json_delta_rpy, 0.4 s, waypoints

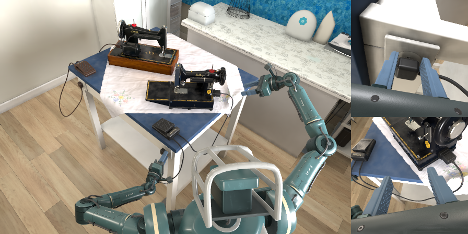R 592 -298 1125, 47 68 -56, 83 -56 1, 55. L 500 104 790, 83 -55 1, 1 0 -100, 35. Base. Camera -238 245 1886, 67 -16 -73, -19 -98 5

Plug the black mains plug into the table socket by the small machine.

{"right": {"position": {"x": 2.7, "y": -1.0, "z": -2.9}, "rotation": {"roll": 0.1, "pitch": 0.2, "yaw": 0.0}}, "left": {"position": {"x": 14.6, "y": -9.0, "z": 2.0}, "rotation": {"roll": 0.0, "pitch": -0.2, "yaw": -0.8}, "grip": 0.00}}
